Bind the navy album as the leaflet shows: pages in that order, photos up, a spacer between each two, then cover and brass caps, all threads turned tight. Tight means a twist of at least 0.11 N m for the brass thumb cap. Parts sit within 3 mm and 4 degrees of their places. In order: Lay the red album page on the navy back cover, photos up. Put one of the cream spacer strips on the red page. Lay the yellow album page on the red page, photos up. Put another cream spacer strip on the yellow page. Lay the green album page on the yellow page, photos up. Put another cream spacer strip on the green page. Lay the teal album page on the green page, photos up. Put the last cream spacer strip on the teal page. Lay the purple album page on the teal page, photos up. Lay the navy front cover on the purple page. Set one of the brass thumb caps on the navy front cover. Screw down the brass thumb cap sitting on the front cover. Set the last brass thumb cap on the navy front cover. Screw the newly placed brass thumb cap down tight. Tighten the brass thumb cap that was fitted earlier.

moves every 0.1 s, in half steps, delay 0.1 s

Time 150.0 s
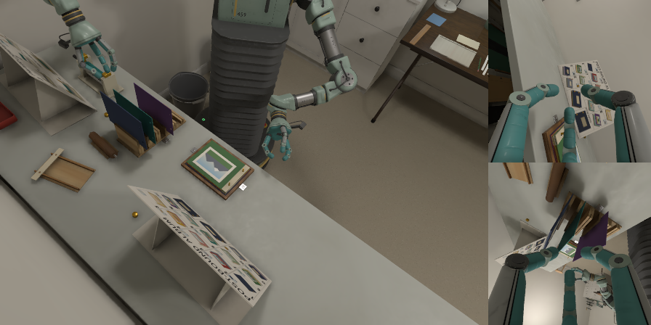C555 R411681454545581462563501578040t500472647i524514647m476514646e388648545 L559718412496502400513401498039t500528646i524486647m476486646e628698492

R502540500502500502500 L381426560473494515500e390550491
R502522500 L381424560471498517500e388548497
L381422558467502518500e390542499
L381422558465508520500e392534501
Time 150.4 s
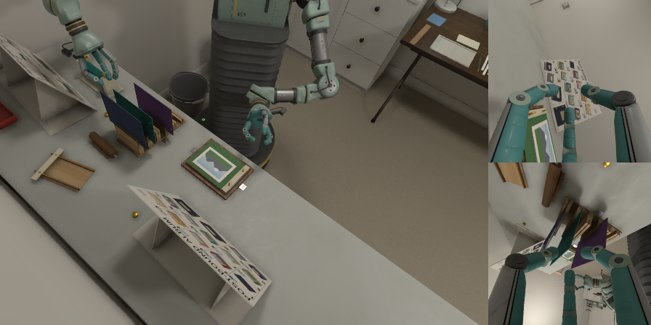C555 R411688454545581462563501578040t500472647i524514647m476514646e388649546 L541707421500488401521403512040t500528646i524486647m476486646e612706490

L381424558465512522500e396524501
L381426560465516522500e400516499
L381430564465520524500
R504498502 L381434568463526524500
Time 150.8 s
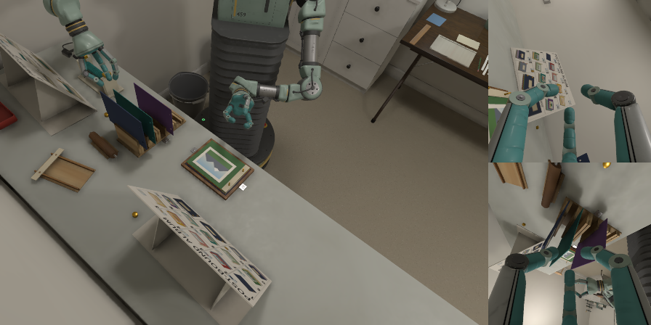C555 R411688454545581463563501578040t500472647i524514647m476514646e388649546 L522695429496470405533410528040t500528646i524486647m476486646e596711491

L381438570465528524500
L387446569467530522500
L397454565471528521500e418488498
L417466556477524515500
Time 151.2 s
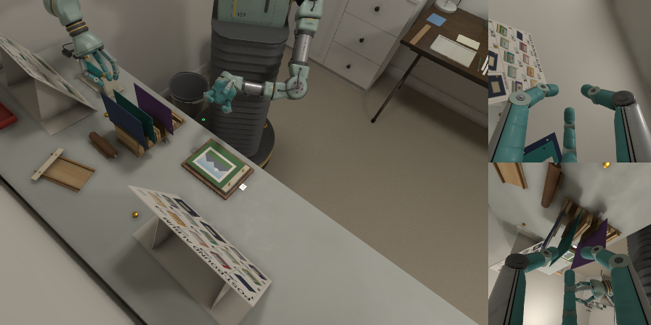C555 R411688454545581463563501578040t500472647i524514647m476514646e388649546 L505687439490454412547419537040t500528646i524486647m476486646e582712491

L440474543483518511500
L465484528
L483492515496506504500
L496496508498502502500
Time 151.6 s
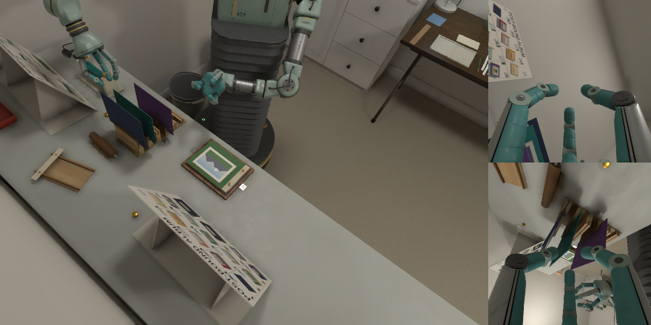C555 R411688454545581463563501578040t500472647i524514647m476514646e388649546 L494682446484444419556427539040t500528646i524486647m476486646e573710491

hold
hold
hold
R504500500t500505500i496498500m503498500
R506504498t500506500i496497500m504498500
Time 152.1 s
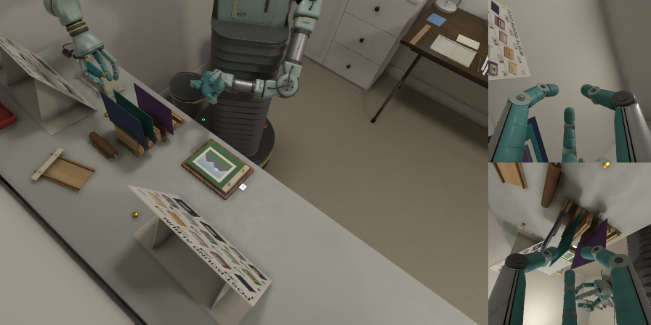C555 R411688454545581463563501578040t500472647i524514647m476514646e388649546 L493682447484443419557428539040t500528646i524486647m476486646e573710491

R510512494498498500500t500506500i495497500
R514518493t500506500i495497500m504498500
R519526489t500506500i495497500m504498500
R521528487t500506500i495497500m504498500
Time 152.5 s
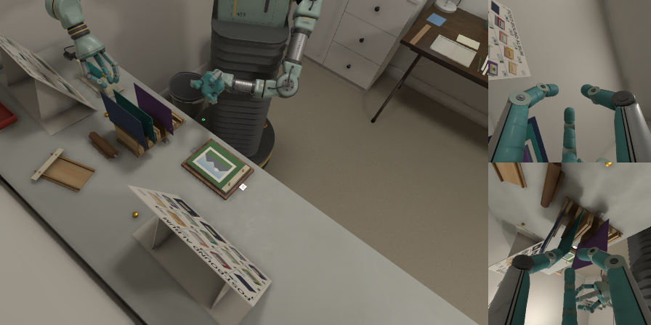C555 R412690453545581462562502578027t500480647i519511647m481512646e388650545 L493682447484443419557428539040t500528646i524486647m476486646e573710491

R521530487t500506500i495497500m504498500
R521528489t500506500i495497500m504497500
R516522491t500506499i495497499m504497500
R512514495t500506499i495497499m504497500 L502496502
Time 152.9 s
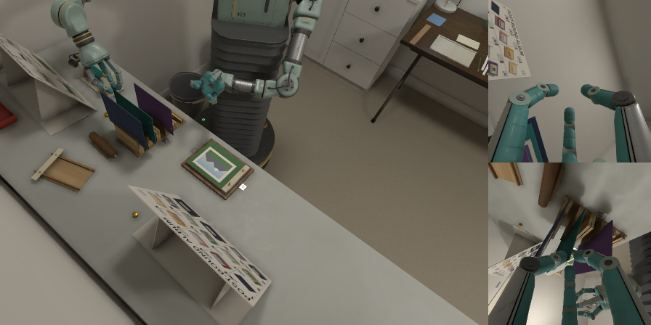C555 R415695450545581462562502578014t500487647i513507647m485509646e389651543 L493682447484443419557428539040t500528646i524486647m476486646e573710491

R508508496t500505500i495497500m504498500
Rt500501500i500500501m504498500
Rt500499500i501500500m504497500
Rm505497500
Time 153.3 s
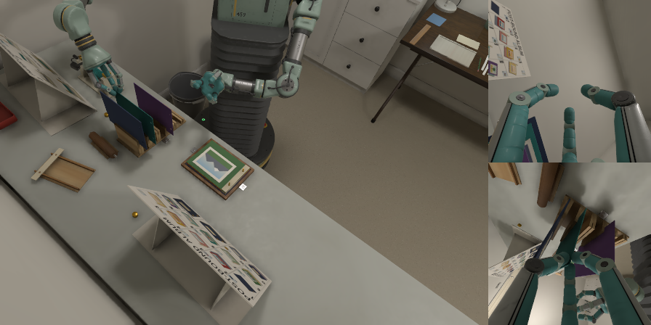C555 R416697450545581462562502578007t500491647i509506647m489507647e389652543 L493682447484443419557428539040t500528646i524486647m476486646e573710491

Rm505497500
Rm505497500
Rt500505498i495497497m506496496
Rt500515491i482489488m518489486
Rt500524485i472484478m527483475
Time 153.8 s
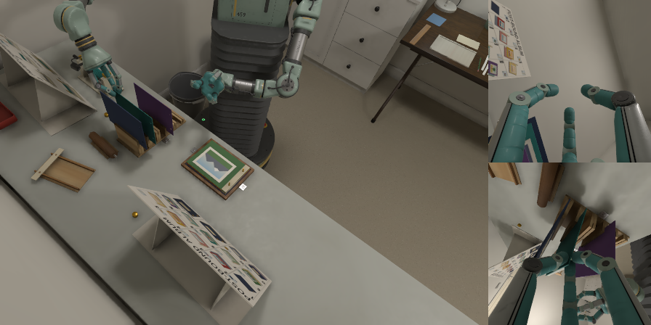C555 R416697449545581462562502578005t500489647i511506647m493505648e389652542 L493682447484443419557428539040t500528646i524486647m476486646e573710491

R502494502t500526482i471483475m529482472
R502486502
R502476502t500523485i476485479m526483476
R506458498502500498500t500517490i481489486m521487483
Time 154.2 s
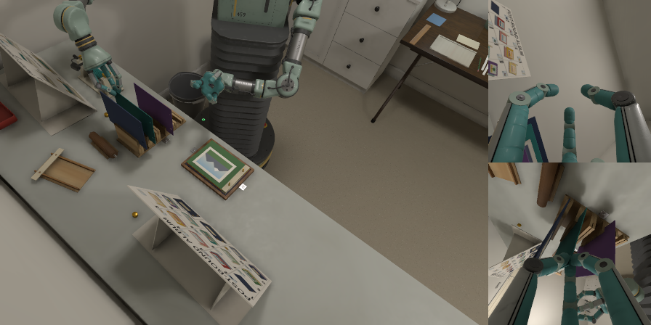C555 R416697449545581462562501578000t500492646i506504644m495504645e389652542 L493682447484443419557428539040t500528646i524486647m476486646e573710491

R514440493504502496500
R529424481509504488500
R542412468515506483500t500518489i481488485m522486482
R560410453521508477500i480488485
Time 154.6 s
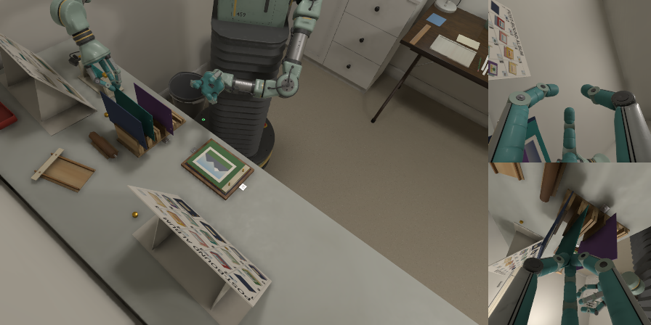C555 R417691449546581463563500578000t500492646i506504644m495504646e389651540 L493682447484443419557428539040t500528646i524486647m476486646e573710491

R573410441525508471500t500520487i478487482m524485479
R583412434527510469500t500521487
R589414432530512467500i477486481m525484478
R597418435532512467500t500521486
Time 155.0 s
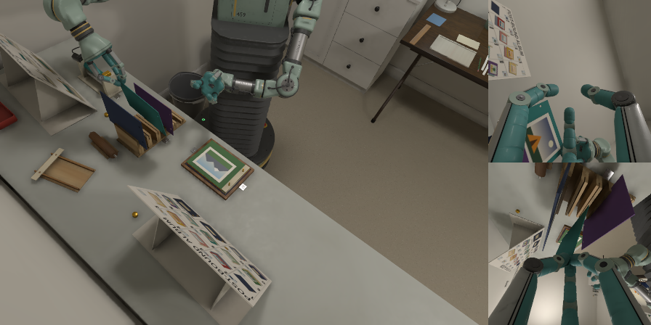C555 R427677440556578471565481574000t500492646i506504644m495504645e394650525 L493682446484443419557428539040t500528646i524486647m476486646e573710491

R603424439532514467500t500523485i475485479m527483476
R609430445531514469500t500525483i473484476m529482473
R614434451531516469500
R620440462531516469500
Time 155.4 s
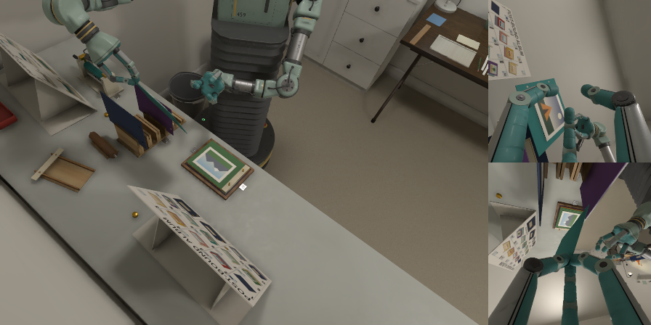C555 R442665430567571479564458564000t500492646i505504644m495504645e402647509 L493682446484443419557428539040t500528646i524486647m476486646e573710491

R623448472529518469500
R621458486527516471500
R614466497523516473500
R594474506519512479500
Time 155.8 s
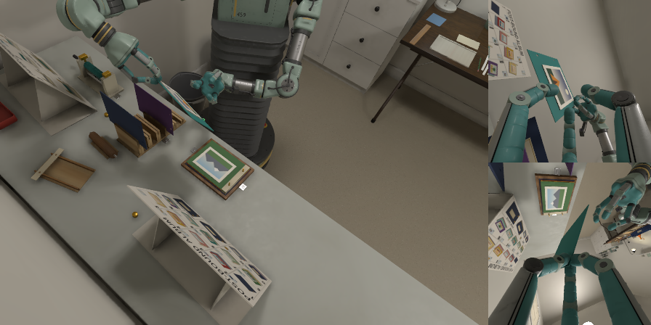C555 R460657425576563484561439550000t500492646i505504644m495504645e410647499 L493682447484443419557428539040t500528646i524486647m476486646e572710491

R570482509513510485500
R544488510508506490500
hold
hold
